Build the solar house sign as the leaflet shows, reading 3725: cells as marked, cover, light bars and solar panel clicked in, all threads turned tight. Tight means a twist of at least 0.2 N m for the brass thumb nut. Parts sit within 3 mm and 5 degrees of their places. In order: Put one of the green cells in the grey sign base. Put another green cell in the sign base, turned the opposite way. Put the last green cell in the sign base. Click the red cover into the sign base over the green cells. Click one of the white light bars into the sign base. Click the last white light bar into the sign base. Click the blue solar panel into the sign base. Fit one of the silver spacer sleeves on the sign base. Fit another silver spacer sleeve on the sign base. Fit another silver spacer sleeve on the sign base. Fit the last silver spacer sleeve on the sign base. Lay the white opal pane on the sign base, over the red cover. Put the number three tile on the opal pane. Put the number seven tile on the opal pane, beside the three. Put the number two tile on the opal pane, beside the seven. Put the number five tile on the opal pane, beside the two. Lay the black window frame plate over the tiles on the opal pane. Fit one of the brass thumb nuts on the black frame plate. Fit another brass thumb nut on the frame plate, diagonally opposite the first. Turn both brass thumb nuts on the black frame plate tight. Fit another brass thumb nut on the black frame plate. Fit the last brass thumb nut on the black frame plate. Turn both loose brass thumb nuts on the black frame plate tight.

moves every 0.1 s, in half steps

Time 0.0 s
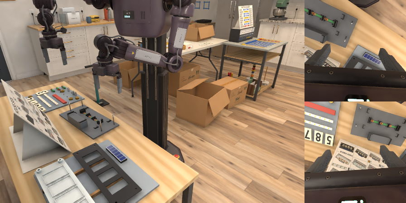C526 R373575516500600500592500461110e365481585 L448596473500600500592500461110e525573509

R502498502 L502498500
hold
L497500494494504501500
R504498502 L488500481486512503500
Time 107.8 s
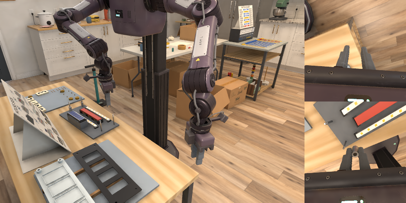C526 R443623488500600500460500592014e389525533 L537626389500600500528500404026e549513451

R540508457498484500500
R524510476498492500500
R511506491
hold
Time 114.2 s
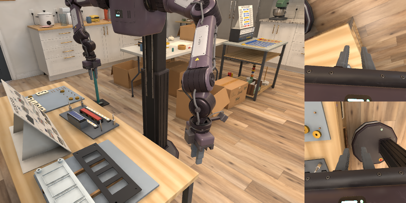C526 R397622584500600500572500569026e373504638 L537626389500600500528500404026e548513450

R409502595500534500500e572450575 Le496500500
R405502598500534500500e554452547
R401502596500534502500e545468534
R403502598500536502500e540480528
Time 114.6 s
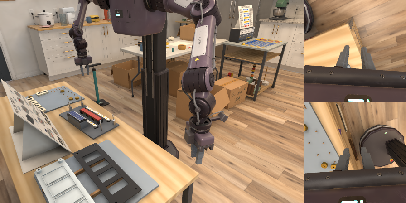C526 R377623605500600500588500548026e387494651 L537626389500600500528500404026e548513450

R407502596500536500500e525490516
R407502596500536500500e511498507
R405504596500536500500e502504502
R407504594500534500500
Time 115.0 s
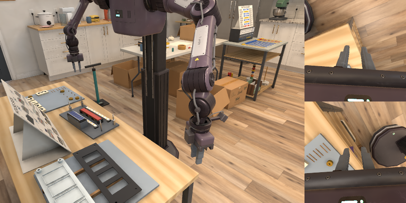C526 R356623626500600500598500522026e391493654 L537626389500600500528500404026e548513450

R408504592500534500500
R412504591502534502500
R423504582502530502500
R438506567500524500500
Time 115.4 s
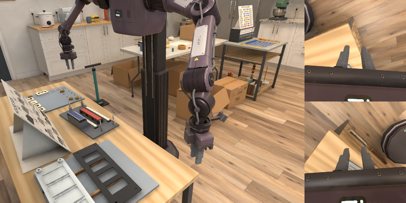C526 R337624646500600500600500497026e385496650 L537626389500600500527500404026e548513450

R456506548500514500500
R471504532
R489502515
hold
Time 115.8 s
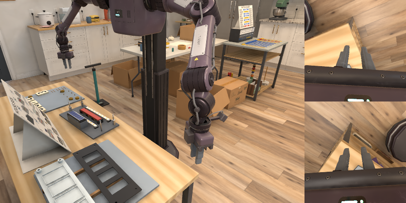C526 R330626653501600500600499491026e380499646 L537626389500600500528500404026e548513450

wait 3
R502500500
hold
R502500500
hold
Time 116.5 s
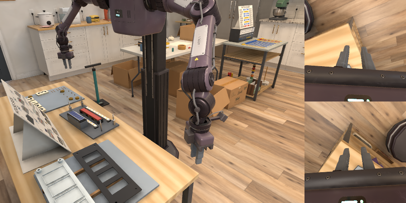C526 R330626653500600500600500491026e380499646 L537626389500600500528500404026e548513450

hold
B500500501
B499497507
B496493518
B494488530
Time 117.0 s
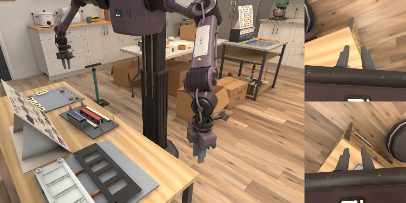C526 R327626650500600500600500494026e377499645 L541626392500600500530500405026e550513453

B492484541
B490480551
B488477559
B487474566
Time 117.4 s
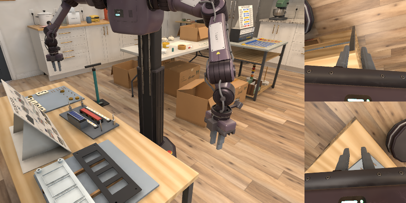C526 R313626634500600500600500509026e363499636 L563626411500600500544500410026e563513473

B487472571
B487471575
B486470577
B486470576
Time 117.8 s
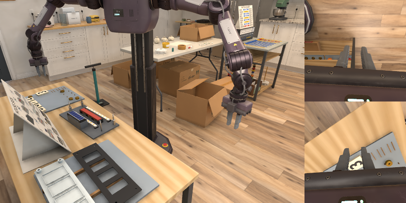C526 R296626606500600500595500531026e344499620 L589626445500600500563500422026e576513506

R502500502 B487471573
B488473569
B488476564
B489479556
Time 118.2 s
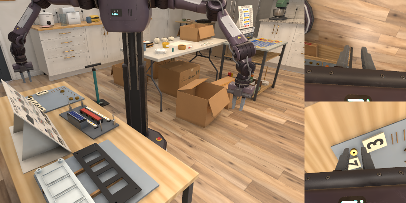C526 R286626577501600500586499551026e331499600 L607626482500600500578500438026e581513538

B491483545
B494486535
B496491524
B497495512
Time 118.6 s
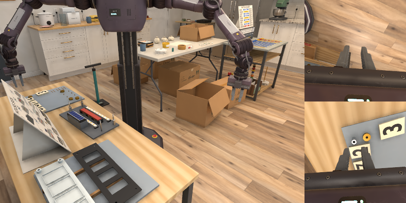C526 R283626561501600500580499560026e325499589 L613626503500600500585500447026e581513555

hold
hold
hold
hold
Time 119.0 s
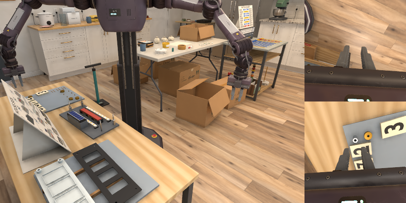C526 R283626560500600500580500560026e325499589 L613626504500600500585500447026e580513557

hold
R500504502
R498522504
R498542504
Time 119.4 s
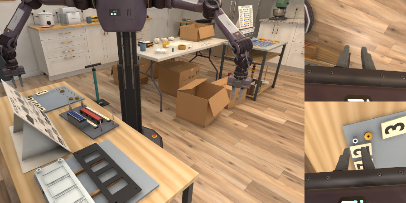C526 R283628561500600500580500560026e325500587 L613626504500600500585500447026e580513557

R500548502
R500540502
R500522504
R500506504
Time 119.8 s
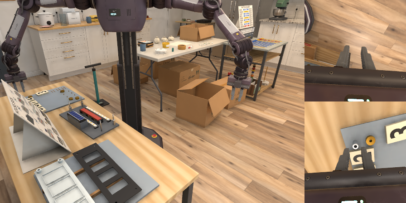C526 R283637561501600500580499560026e325504579 L613626504500600500585500447026e580513557

hold
hold
hold
hold
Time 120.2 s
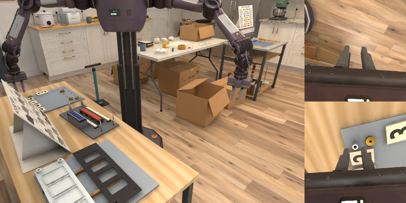C526 R283637561500600500580500560026e325504579 L613626504500600500585500447026e581513557

R500500500
hold
hold
R500498502
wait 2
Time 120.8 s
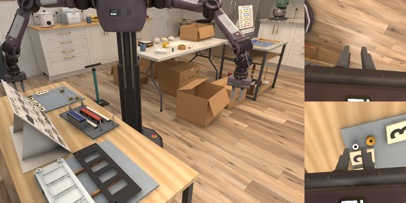C526 R283637561500600500580500560026e325504578 L613626504500600500585500447026e581513557

R498518502500502502500
R500538502
R502544502
R502540502e508542477
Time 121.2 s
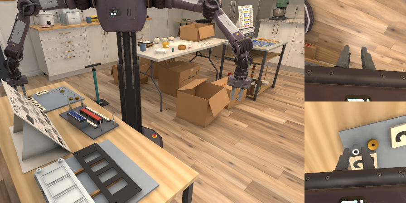C526 R283644561500600500580500560026e326510572 L613626504500600500585500447026e580513557

R502524502
hold
R500498500498500500500
R500498502500500500474
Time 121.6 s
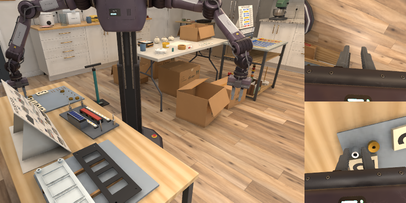C526 R283646561500600500580500560026e326513571 L613626504500600500585500447026e580513557

R500498500500500500500
R500498500
hold
hold
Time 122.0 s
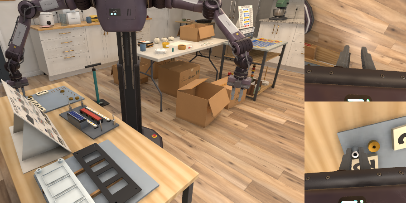C526 R283646561500600500580500560014e326513571 L613626504500600500585500447026e580513556

hold
hold
hold
R500480500
R506458499500498500500
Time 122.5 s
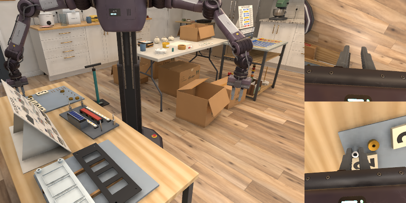C526 R283643560500600500580500560014e326511572 L613626504500600500585500447026e580513557

R533442485500488500500
R563438465500476500500
R587444447500470500500
R602456441500466498500e500470528 Le498502498
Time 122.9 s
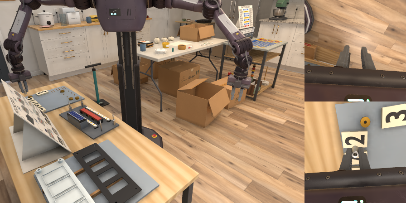C526 R298631551499600499568501573014e324500585 L613626504500600500585500447026e580513557

R608468435500466498500
R608476435502466500500
R608478433500466500500
R608480437500466498500
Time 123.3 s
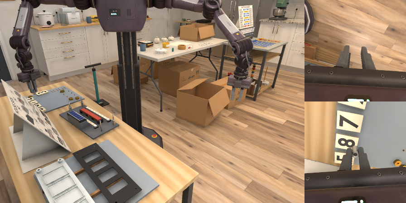C526 R321626537500600500546500589014e324498585 L613626504500600500585500447026e580513557

R608484435500466498500
R610486433500468500500
R610488435500468500500
R610490435500466500500
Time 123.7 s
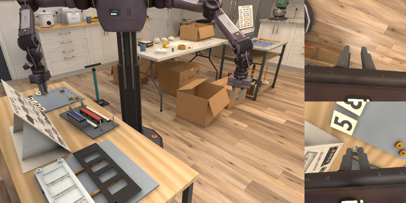C526 R346623522500600500522500597014e325503576 L613626504500600500585500447026e581513557

R610492433500466500500
R608492435500468500500
R608494435500468500500e530534408
R608494435500466500500
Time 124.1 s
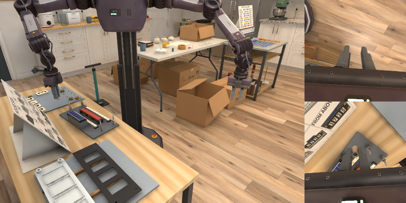C526 R370621507500600500497500600014e329511558 L613626504500600500585500447026e581513557

R608494433500466500500
R610496435500468498500
R608498435500468500500
R608498435498466500500
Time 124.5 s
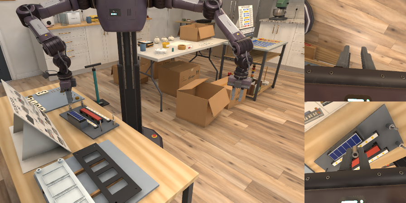C526 R394621491500600500472500596014e342518538 L613626504500600500585500447026e581513557

R608500435498466500500e590518413
R608502437500468500500e599512418
R606502435500468500500e607510429
R604504439498468500500e610508439
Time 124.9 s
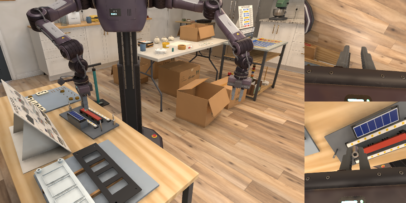C526 R418622477500600501448499586014e363522520 L613626504500600500585500447026e581513557

R589506448498472500500
R572506458498478498500
R549506470498486498500
R530510483498494500500
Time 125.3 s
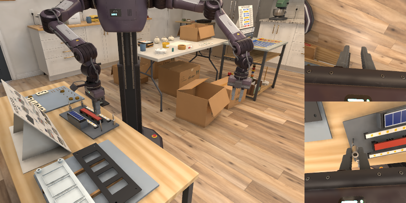C526 R433623468500600500437500577014e381523513 L614626504500600500585500447026e581513557

R515506493
hold
hold
hold
hold
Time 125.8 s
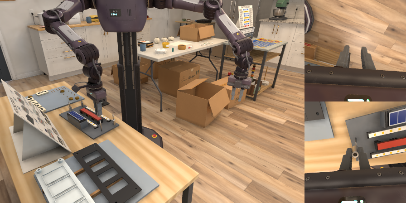C526 R434624467500600499436500577014e384523513 L613626504500600500585500447026e581513557

hold
R496498504
hold
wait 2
R500512504
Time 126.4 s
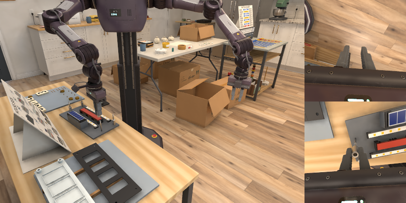C526 R434624467500600499436500577014e384523513 L613626504500600500585500447026e581513557

R499526506
R499526506
R500520504
R498518502
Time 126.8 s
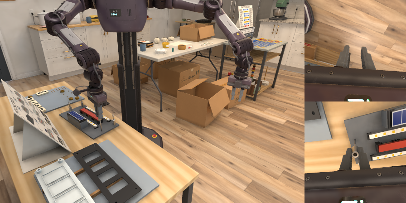C526 R434630468500600500437500577014e386526513 L613626504500600500585500447026e581513557

R498514502
R498508502
hold
hold
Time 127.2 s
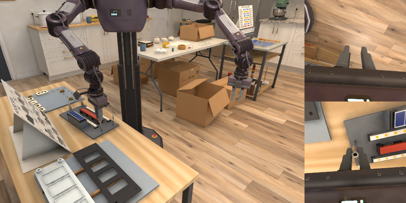C526 R434632468500600500436500577014e387527513 L613626504500600500585500447026e581513557

R498498504
R498502504
R498518504
R498536502
R498546502
